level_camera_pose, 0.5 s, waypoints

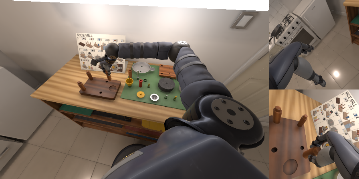R -188 420 479, 0 100 -1, -70 1 72, 19, tips 16 30 124, 24 63 126, 7 65 125, -10 43 56, -22 42 51. L -554 353 -145, 0 100 0, 89 0 -46, 96, tips 15 12 123, 21 -106 124, 4 -106 125, -13 -107 122, -28 -104 102. Base. Head -34 52. Camera 553, 0 78 62, 100 0 0
R453605370500600499430501572019t500500500i500500500m500500500r500500500l500500500 L362588214500600500589500454096t500500500i500500500m500500500r500500500l500500500 B500500500 E500500

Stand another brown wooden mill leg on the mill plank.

R444610374499600499426500568005t502526490i497485495m499485494r500499500
